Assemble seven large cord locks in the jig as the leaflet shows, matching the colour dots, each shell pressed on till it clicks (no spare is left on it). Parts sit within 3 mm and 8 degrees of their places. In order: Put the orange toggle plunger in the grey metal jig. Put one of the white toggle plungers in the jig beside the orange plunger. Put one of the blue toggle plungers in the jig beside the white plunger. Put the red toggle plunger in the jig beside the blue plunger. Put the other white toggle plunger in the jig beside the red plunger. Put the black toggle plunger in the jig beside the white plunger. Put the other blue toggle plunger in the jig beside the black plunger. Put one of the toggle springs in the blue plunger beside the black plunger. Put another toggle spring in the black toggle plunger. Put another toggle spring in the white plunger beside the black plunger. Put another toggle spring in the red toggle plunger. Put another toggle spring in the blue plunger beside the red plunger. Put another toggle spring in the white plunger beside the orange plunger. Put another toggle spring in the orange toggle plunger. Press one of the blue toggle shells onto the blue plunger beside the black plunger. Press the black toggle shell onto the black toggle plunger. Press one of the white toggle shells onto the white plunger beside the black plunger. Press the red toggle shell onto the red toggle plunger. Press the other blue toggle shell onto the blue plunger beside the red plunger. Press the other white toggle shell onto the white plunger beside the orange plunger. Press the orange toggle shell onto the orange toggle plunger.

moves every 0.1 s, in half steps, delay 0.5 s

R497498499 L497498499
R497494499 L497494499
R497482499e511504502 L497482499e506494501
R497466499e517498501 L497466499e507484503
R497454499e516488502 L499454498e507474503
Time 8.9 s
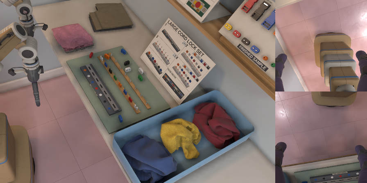C549 R425733440500600500469500595126t500426646i500574647e408649389 L402734505500600500531500405126t500575646i500426647e360650538

R497446499e510478505 L497446499e503466498
R496448498e508474505 L497446499e503464498
R498452497e508472505 L496452498e505464497
R499458498e506472506 L497458499e506466498
R497454499e503468505 L499454498e505464497
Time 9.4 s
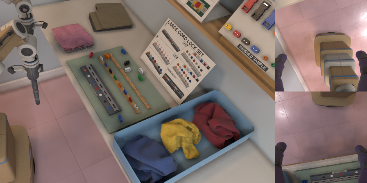C549 R425728440500600500469500595126t500426646i500574647e410647388 L402729505500600500531500405126t500575646i500426647e360647538

R497454499e500464504 L497454499e504466500
R497456499e500462504 L497456499e504466500
R497456499e499460506 L497456499e506466498
R497454499e498458504 L497454499e506466498
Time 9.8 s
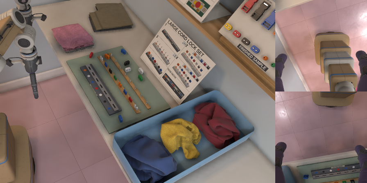C549 R424718440500600500469500595126t500426646i500574647e412641388 L402719505500600500531500405126t500575646i500426647e360639538

R497458499e499458503 L496458498e506468498
R497464499e502462503 L497464499e507472500
R497472499e504470502 L497472499e508480502
Le508494502
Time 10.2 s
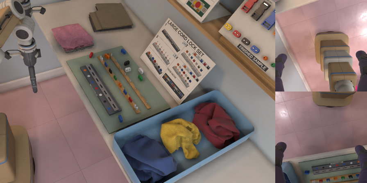C549 R425709440500600500469500595126t500426646i500574647e412633389 L402710505500600500531500405126t500575646i500426647e361631539

hold
hold
hold
hold
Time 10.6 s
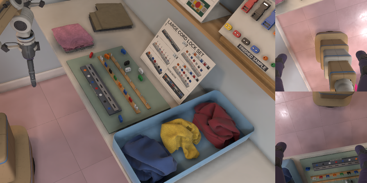C549 R425701440500600500469500595126t500426646i500574647e412625389 L402702505500600500531500405126t500575646i500426647e362625539

hold
B503500495
B507501486
B512502476
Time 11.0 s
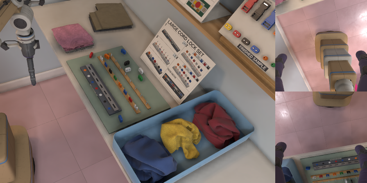C549 R425700440500600500469500595126t500426646i500574647e412624389 L402701505500600500531500405126t500575646i500426647e362625539

B517502466
B522502458
B527502449
B532502440
B534503434
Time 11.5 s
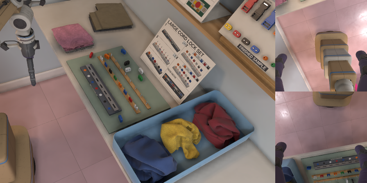C549 R426700438500600500471500596126t500426646i500574647e412624387 L405701504500600500529500404126t500575646i500426647e369625539

B538503427
B541503422
B542502420
B544502416
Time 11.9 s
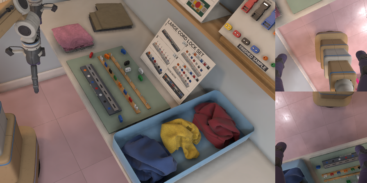C549 R434700428500600500484500599126t500426646i500574647e414624378 L422701496500600500516500401126t500575646i500426647e392625535

B543503417
B543503417
B543502418
B542502421
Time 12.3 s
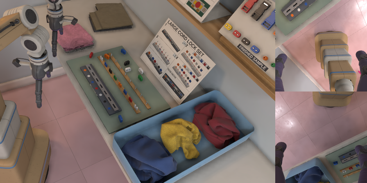C549 R444700410500600500506500600126t500426646i500574647e413624365 L447701479500600500494500400126t500575646i500426647e427625523

B538503426
B536503431
B532502438
B529502445
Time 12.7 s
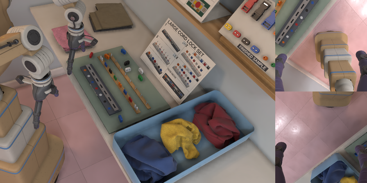C549 R450700388500600500530500595126t500426646i500574647e409624351 L469701453500600500470500404126t500575646i500426647e461625501

B524502453
B520502462
B515502472
B510501481
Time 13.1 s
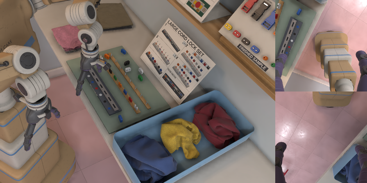C549 R451700367500600500549500587126t500426646i500574647e404624340 L484701427500600500451500413126t500575646i500426647e485625477

B504500491
hold
hold
L498498501
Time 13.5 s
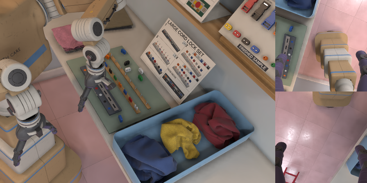C549 R449700354500600500560500580126t500426646i500574647e400624335 L490701410500600500440500420126t500575646i500426647e496625461

hold
hold
hold
hold
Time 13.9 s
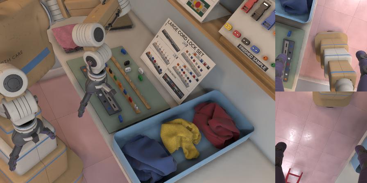C549 R448700352500600500562500579126t500426646i500574647e399624334 L490701407500600500438500421126t500575646i500426647e497625459

L503514524500490500500t500489500i500511500e509500518
L509534547500476500500t500488500i500512500e519500540
L515552569500458500500t500489500i500511500e527504556
L520560582500444500500t500493499i500510499e528506565
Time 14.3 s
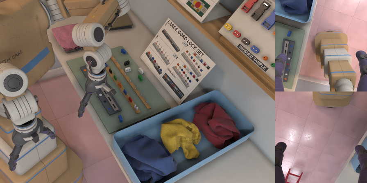C549 R449700352500600500562500579126t500426646i500574647e399624334 L490701406500600500438500421126t500575646i500426647e497625459

L520564590500434500500t500494500i500511500e529514572
L517562589500428500500t500494500i500511500e531528570
L516558585500424500500t500494500i500512500e532540568
L516552577500424500500t500493500i500512500e527542564
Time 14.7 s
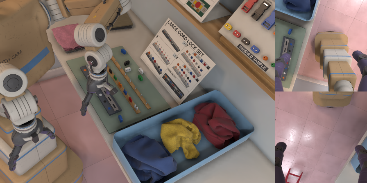C549 R449700352500600500562500579126t500426646i500574647e399624334 L492706413500600500448500415111t500564646i500437647e500625466

L516548573500424500500t500493500i500512500
L515546571500422500500t500492500i500512500
L515544571502424499500t500492500i500512500
L515544571502424499500t500492500i500512500
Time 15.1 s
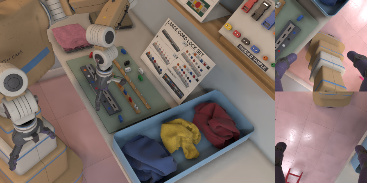C549 R449700352500600500562500579126t500426646i500574647e399624334 L496720431500600500494500400090t500556646i500449647e507630481

L515544571502424499500t500492500i500512500
L515542571499424498500t500489500i500512500
L515542571499424498500t500488500i500511500
L514542574502424499500t500488500i500506500
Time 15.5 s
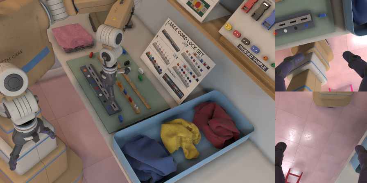C549 R449700352500600500562500579126t500426646i500574647e399624334 L500731446500600499548500412067t500547646i500463647e510639495

L515544578502424499500t500488500i500505500
L517544579500426500500t500488500i500502500
L519548585500426500500t500494498i500512496
Re505502504 L520550590502428499500t500496500i500501500e458544572
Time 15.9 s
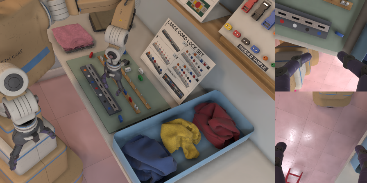C549 R449700352500600500562500579126t500426646i500574647e399624334 L504741461500600499587500451041t500535646i500477647e510648511

L520554594501432497500t500498500
L519554592501442497500
L519552581502462499500
L514546562502480499500
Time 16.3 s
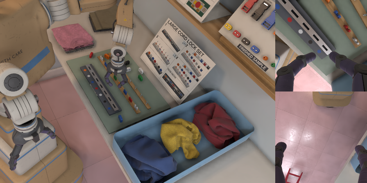C549 R449700352500600500562500579126t500426646i500574647e399624334 L509751478500600500600500504020t500520646i500483647e504656526

L507538541i500499500
L502526518499498498500
L499512506
hold
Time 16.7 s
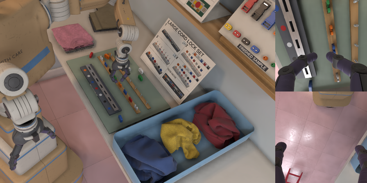C549 R449700353500600500562500579126t500426646i500574647e399624334 L513763497500600500588500548016t500517646i500485647e495663538

hold
hold
hold
hold
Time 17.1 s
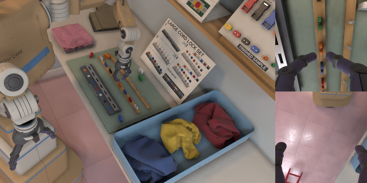C549 R449700352500600500562500579126t500426646i500574647e399624334 L515771504500600500585500553017t500517646i500484647e494664539

L496492498
hold
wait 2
L496516500
L496534500
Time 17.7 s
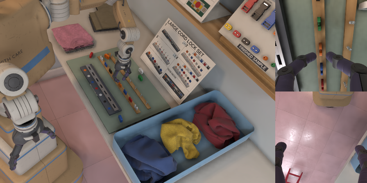C549 R449700352500600500562500579126t500426646i500574647e399624334 L515771504500600500585500553017t500517646i500484647e494664539

L497538499e513516482
L497528499
L496514500
L497502499499500498500
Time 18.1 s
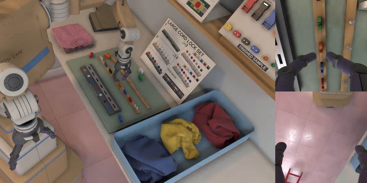C549 R449700352500600500562500579126t500426646i500574647e399624334 L515772504500600500585500553017t500517646i500484647e495664538

hold
Lt500495500i500505500
hold
Lt500495500i500505500
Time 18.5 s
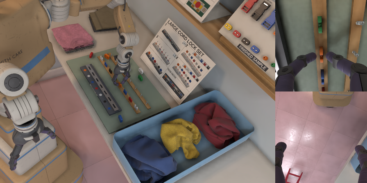C549 R449700352500600500562500579126t500426646i500574647e399624334 L515778504500600500585500553017t500517646i500484647e497667536

Lt500495500i500506500
Lt500495500i500506500
Lt500495500i500506500
L497492499t500499500i500503499
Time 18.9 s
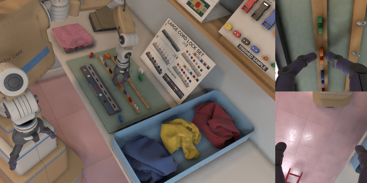C549 R449700352500600500562500579126t500426646i500574647e399624334 L515778504500600500585500553011t500514646i500486647e497667536

L496470500t500496498i500508496
L489448505t500493496i500512493
L462442519497500499500t500492496i500512494
L434450535494500499500t500492496i500512494
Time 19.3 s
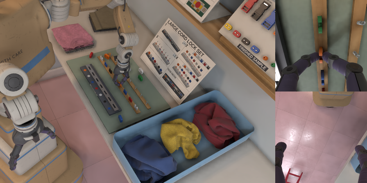C549 R449700352500600500562500579126t500426646i500574647e399624334 L515778504500600500585500553002t500509646i500491648e497667536

L413468546492500498500
L400484552491500497500
L397494554491500497500e384482560
L397496554491500497500
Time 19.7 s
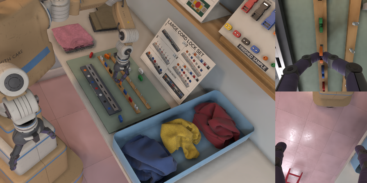C549 R449700352500600500562500579126t500426646i500574647e399624334 L512770506501600499585500553000t500509646i500493646e491664542

L399498550489500498500
L402498551492500498500e379474526
L417506544494500499500
L433514533496500498500
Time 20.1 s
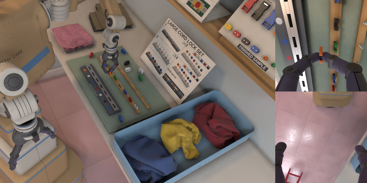C549 R449700353500600500562500579126t500426646i500574647e399624334 L493766516503600493585501553000t500508646i500493646e470660557

L461520520497500499500
L485520507t500495498i500508497
L497512502t500497499i500504499
L498504501
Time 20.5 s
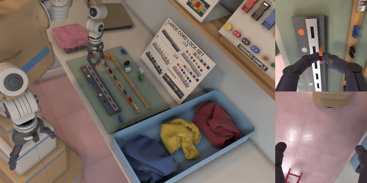C549 R449700352500600500562500579126t500426646i500574647e399624334 L474767526505599487585503553000t500508645i500493646e446656562

L497498499i500505498
hold
L497498499
L497506499498500501500
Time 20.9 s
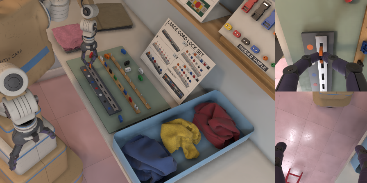C549 R449700352500600500562500579126t500426646i500574647e399624334 L470771529505599486585503553000t500509646i500492647e442657563

L497512499497500502500
L498510501500500504500
L498504501503500505500
L499502498513500509500
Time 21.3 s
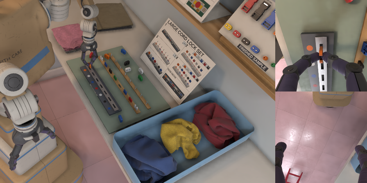C549 R449700352500600500562500579126t500426646i500574647e399624334 L469771529505599486585503553000t500509646i500492647e442658563

L500502496518500513500
L501502494515502509500
L500502496e527510494
L496500498503500501500e507506500
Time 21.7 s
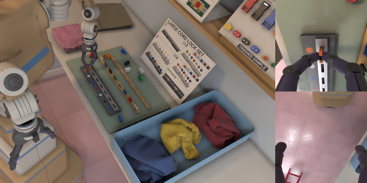C549 R449700352500600500562500579126t500426646i500574647e399624334 L469774529502599486585505553000t500509646i500492647e445659563

Le503502501
hold
hold
Lt500498499i500504498
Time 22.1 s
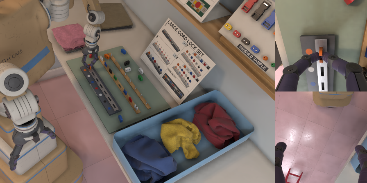C549 R449700352500600500562500579126t500426646i500574647e399624334 L470775528496600496585505553000t500509646i500492647e454661561

Lt500499500i500501500
Lt500501500i500499500
Lt500503500i500497500
Lt500505500i500495500
